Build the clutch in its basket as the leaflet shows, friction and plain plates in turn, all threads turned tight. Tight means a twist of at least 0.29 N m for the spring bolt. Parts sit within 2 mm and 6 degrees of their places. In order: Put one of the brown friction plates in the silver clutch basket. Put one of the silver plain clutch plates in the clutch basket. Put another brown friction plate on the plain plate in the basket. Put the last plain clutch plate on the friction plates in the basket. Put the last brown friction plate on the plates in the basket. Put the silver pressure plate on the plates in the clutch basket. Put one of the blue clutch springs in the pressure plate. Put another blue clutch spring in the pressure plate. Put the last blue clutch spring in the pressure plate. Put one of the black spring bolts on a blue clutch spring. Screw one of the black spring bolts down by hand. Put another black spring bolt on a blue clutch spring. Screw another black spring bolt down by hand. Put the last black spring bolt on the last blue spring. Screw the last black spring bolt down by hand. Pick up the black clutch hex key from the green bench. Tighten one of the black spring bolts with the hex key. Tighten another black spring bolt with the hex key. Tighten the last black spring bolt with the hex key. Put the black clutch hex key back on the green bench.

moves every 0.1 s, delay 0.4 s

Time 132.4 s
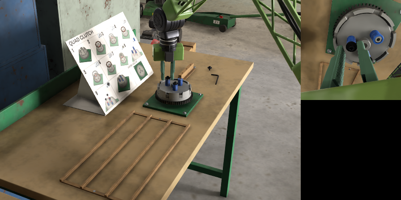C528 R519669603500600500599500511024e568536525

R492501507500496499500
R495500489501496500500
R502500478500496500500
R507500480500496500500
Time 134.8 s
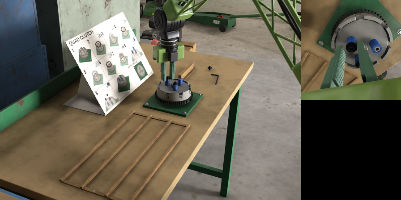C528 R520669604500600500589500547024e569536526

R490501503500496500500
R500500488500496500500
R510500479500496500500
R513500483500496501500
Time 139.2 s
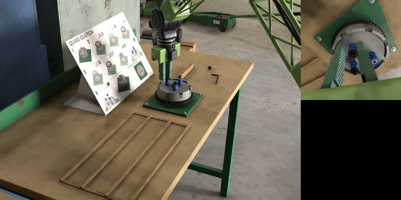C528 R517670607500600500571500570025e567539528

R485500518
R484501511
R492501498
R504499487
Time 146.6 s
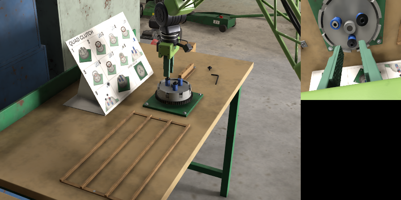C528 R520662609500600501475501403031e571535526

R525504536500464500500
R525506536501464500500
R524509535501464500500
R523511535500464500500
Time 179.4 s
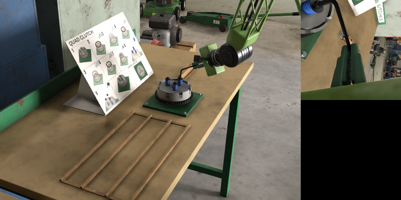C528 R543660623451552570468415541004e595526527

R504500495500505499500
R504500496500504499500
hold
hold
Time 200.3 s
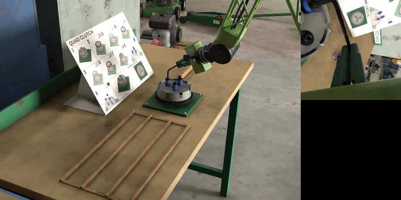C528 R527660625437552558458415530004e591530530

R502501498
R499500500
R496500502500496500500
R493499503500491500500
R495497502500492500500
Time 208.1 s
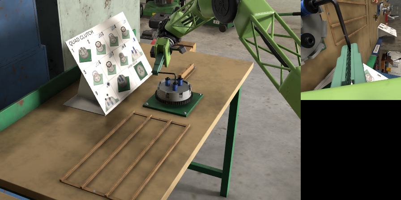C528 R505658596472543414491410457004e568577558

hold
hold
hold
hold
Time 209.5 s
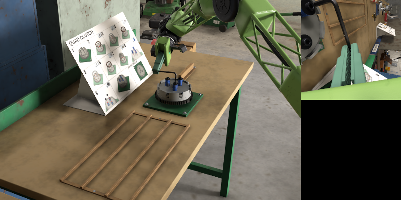C528 R505657596471543414491410458004e568577558

R500504500
hold
hold
hold
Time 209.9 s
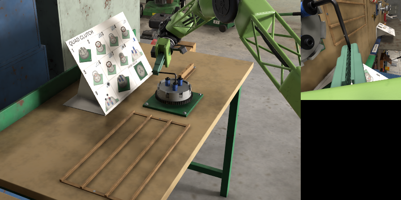C528 R505658596471542414491409459004e568578558

R500500500
R500497500
R500495500
R500495500
R500497500
hold
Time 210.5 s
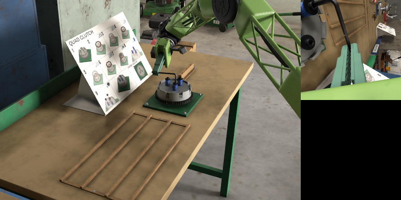C528 R505658596471542414490409459004e568578558

hold
hold
hold
hold
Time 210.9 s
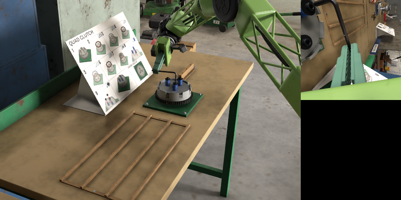C528 R505657596471542414491409459004e568577558

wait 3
R499501501
R499502501501500500500
R499502501
R500502500
R500503500
R500503500
R500503500
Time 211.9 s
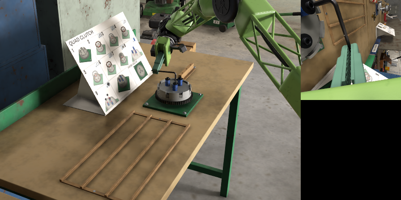C528 R505657596471542414491410458004e568577558

R500504500
hold
hold
hold
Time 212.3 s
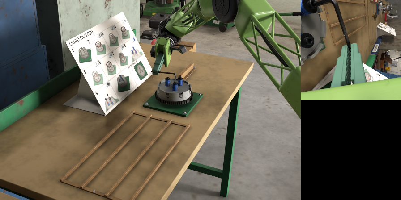C528 R505658596471543414491410458004e568578558

R500500500
R500497500
R500495500
R500495500
R500497500
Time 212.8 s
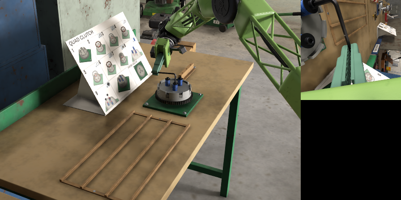C528 R505659596472542414490410459004e568578559

hold
hold
hold
hold
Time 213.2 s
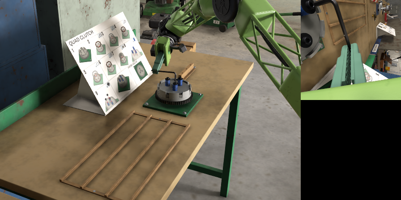C528 R505657596471543414491410458004e568577558

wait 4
R501500499498500500500
R502501498497501500500
hold
R500502499
R499503500
R500504500
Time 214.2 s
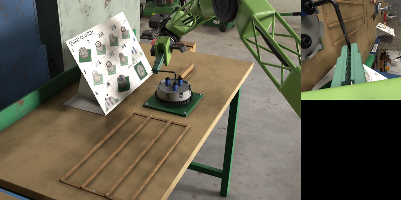C528 R505657595471541413491409460004e568577558

R501503500
R500503500
R500503500500500501500
hold
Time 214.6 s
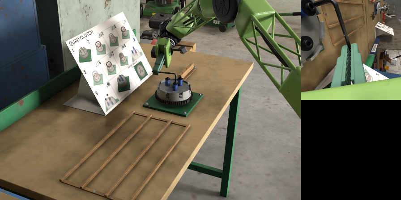C528 R505658595471540413491409461004e568578559

hold
R500500500
R500497500
R500495500
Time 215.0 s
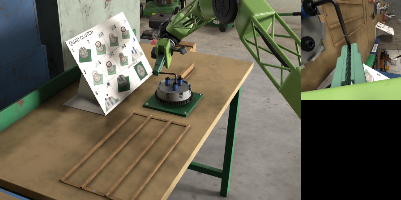C528 R505659595471540413490408461004e568578559

R500494500
hold
hold
hold
hold
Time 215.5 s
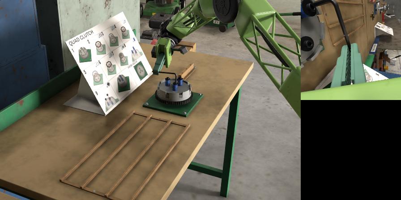C528 R505657595470540413491408461004e569577558

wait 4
R498501501
R497502502
R498503502
R500502501
R500503500
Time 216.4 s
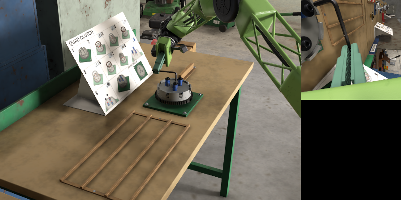C528 R505657595470540413491408461004e569577558

R500504500
R500504500
R500503500
R500503500
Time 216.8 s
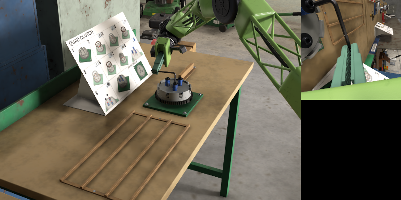C528 R505657596470540413491408461004e568578559

hold
hold
R500499500
R500497500
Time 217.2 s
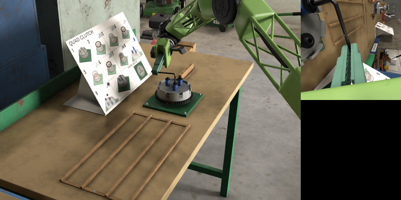C528 R505658596471540413490408461004e568579559

R501495499
R500495500
R500496500
hold
hold
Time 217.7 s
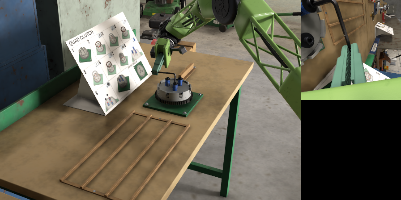C528 R505658596470540413491408461004e568578559

hold
R501502500502499500500
R501503500504499500500
R501503500
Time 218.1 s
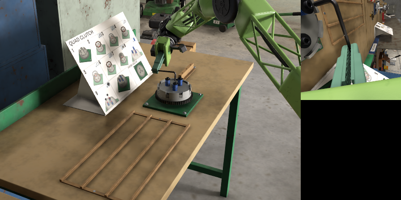C528 R505656596470540413491408461004e568578559

R500503500
R500503501
R500503500
R500503500
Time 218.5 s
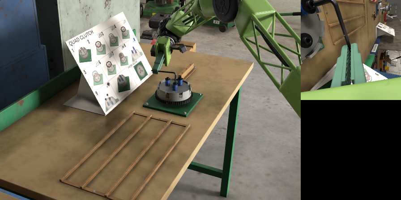C528 R505657596471543415492410458004e568577558

R500503500
R500503500500500500500
hold
hold
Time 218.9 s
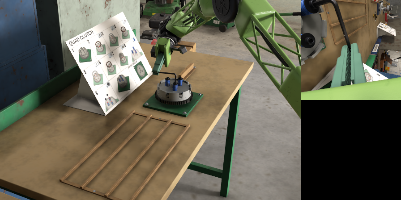C528 R505659596471543414491410458004e568577558

R500500508500510501500
R501500515500521500500
R503499518501525501500
R505500517501524500500
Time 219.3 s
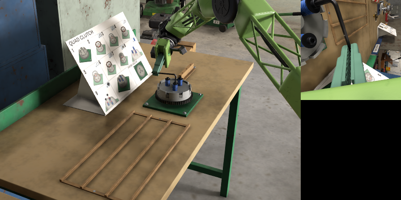C528 R505659596472543414491410458004e568578559

R507500517501524499500
R508500517501525499500
R509500516500525499500
R511500515500524499500
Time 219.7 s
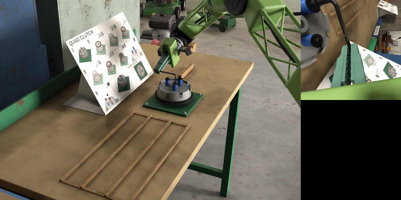C528 R506659603445542428479410463004e578570558

R512500514500524499500
R513500512500524499500
R514500511500524499500
R515500510500524499500
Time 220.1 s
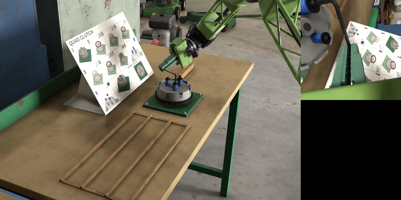C528 R510659609422542453467410474004e588559555

R516500508500524499500
R517500507500524499500
R518500505500524499500
R518500503499524499500
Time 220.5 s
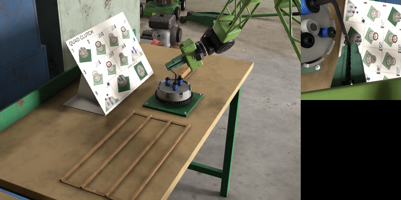C528 R515659614411542485459410488004e595548549

R518500501499524499500
R518500499499523499500
R518500498499522499500
R517500496499522500500
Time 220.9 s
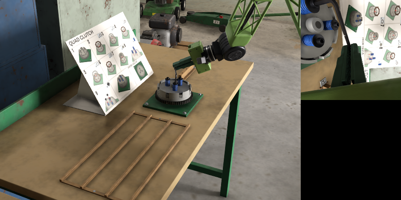C528 R523659617411542519458409503004e598538541

R516500494499522500500
R515500493499521500500
R514500492498520500500
R513500491498521500500
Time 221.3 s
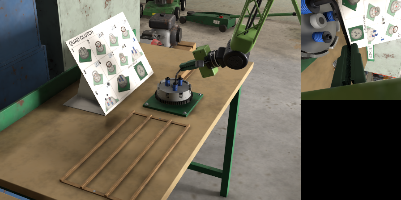C528 R529659617422542546460410516004e597532535

R513500489499521500500
R512500488499521500500
R510500488499518500500
R506500490499513500500
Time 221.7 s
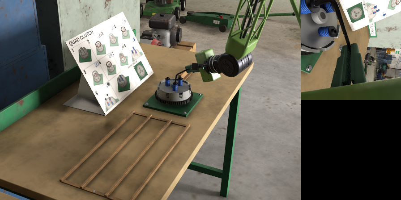C528 R537659614445543572470410530004e590526526

R503500493499507500500
R501500496499503500500
R501500496
R501500497500501500500
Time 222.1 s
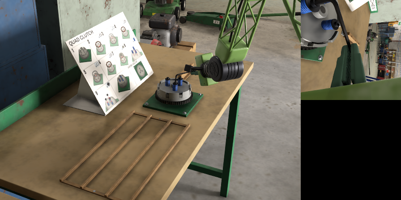C528 R541659610467543584479410538004e582524520

hold
hold
R501500495
R501500494500499500500
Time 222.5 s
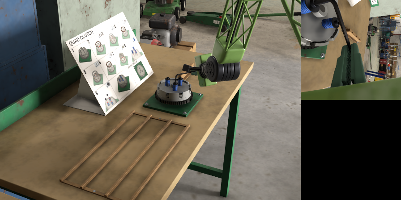C528 R541659610470543585481410539004e581524519

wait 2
R500500497
R499500500
R497500503500494500500
R495499505500489500500
R495496505500491500500
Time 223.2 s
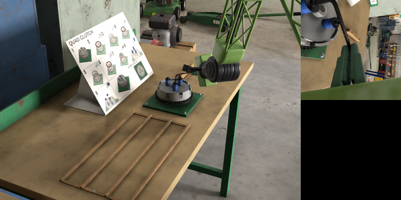C528 R541659610469543585481410539004e581524519

R497492503501495499500
hold
R499498501
hold
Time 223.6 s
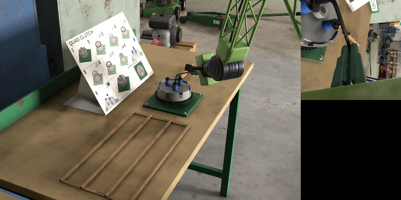C528 R540659611461544581477410538004e584524520

hold
R499486501501499501500
R500473502502500503500
R507469507496505507500
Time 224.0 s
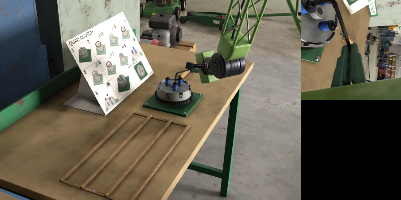C528 R540657611460543581476410536004e586523520

R512478516489510511500
R517490522484513512500
R519500523481514512500
R519506524481515512500
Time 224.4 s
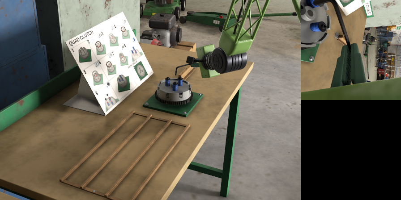C528 R541649613459542581481409538004e589519515

R520506524481516512500
R519507523481517511500
R520506523482518511500
R520506523482519510500
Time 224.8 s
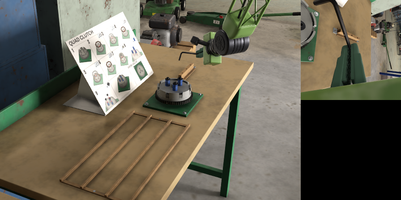C528 R549647622467555576508421561004e595516515

R520505523483519510500
R519505522483519510500
R519506522484520509500
R518509520484520509500
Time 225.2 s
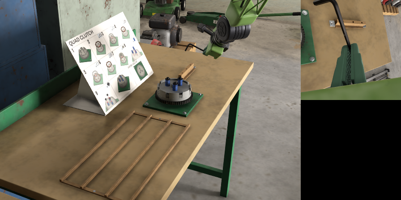C528 R557650632475570567537443573004e599518519

R517510518485521509500
R513512515486521510500
R511514512486521510500
R509516509486521510500
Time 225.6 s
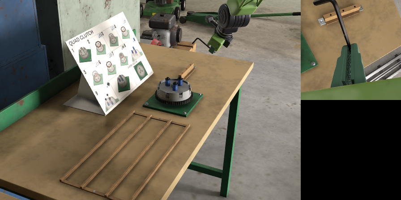C528 R565653641482582555565468569004e602523526

R506518506485520510500
R505520505485520510500
R503520502484520510500
R500521500483520510500
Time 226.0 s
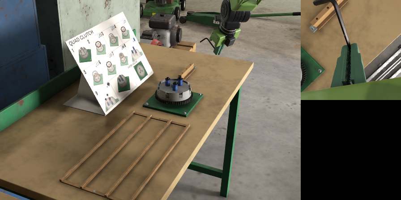C528 R570658646484589543585490552004e604527532

R500522498483519509500
R500521496483519509500
R499521496482519509500
R498522496482518508500
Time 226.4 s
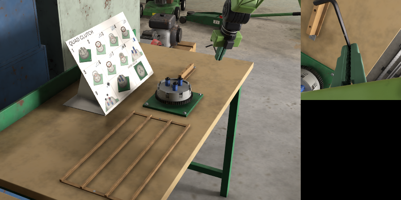C528 R571666648481594527596512523004e605535540

R497524496484515507500
R498522497490509504500
R500522499495503501500
R500521500
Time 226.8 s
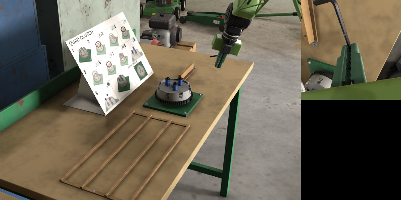C528 R571675646474596509596527490004e607544549

R501519500
R501515500500500500500
R500512500
R500508500
